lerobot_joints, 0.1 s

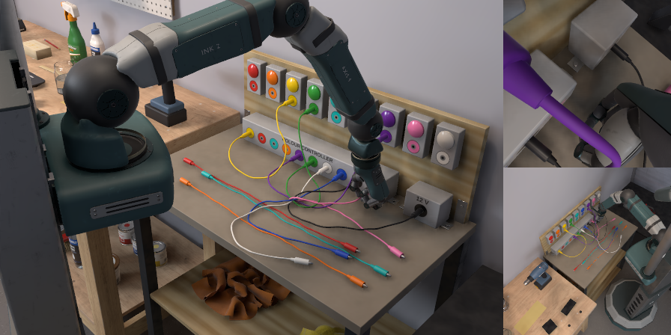R joints -6 69 78 25 76, 645 102 882, -10 58 -81, 35 -74 -57, 0, tips 17 39 107, 19 54 108, 6 45 63. Torso joints 824. Base. Camera -62 -852 1656, 35 79 -51, 91 -41 -1
{"j1.pos": -6.4, "j2.pos": 69.5, "j3.pos": 77.8, "j4.pos": 24.8, "j5.pos": 76.4, "grip.pos": 0, "thumb_x.pos": 17.2, "thumb_y.pos": 38.9, "thumb_z.pos": 106.6, "index_x.pos": 18.7, "index_y.pos": 54.4, "index_z.pos": 108.4, "middle_x.pos": 6.3, "middle_y.pos": 44.6, "middle_z.pos": 62.6, "t1.pos": 824.4, "forward.pos": 0.0, "left.pos": 0.0, "turn_left.pos": 0.0}

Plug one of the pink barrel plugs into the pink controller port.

{"j1.pos": -6.4, "j2.pos": 69.4, "j3.pos": 77.3, "j4.pos": 25.3, "j5.pos": 76.3, "grip.pos": 0, "thumb_x.pos": 18.3, "thumb_y.pos": 44.1, "thumb_z.pos": 104.2, "index_x.pos": 19.6, "index_y.pos": 49.4, "index_z.pos": 105.4, "middle_x.pos": 6.3, "middle_y.pos": 44.7, "middle_z.pos": 62.6, "t1.pos": 824.5, "forward.pos": 0.0, "left.pos": 0.0, "turn_left.pos": 0.0}
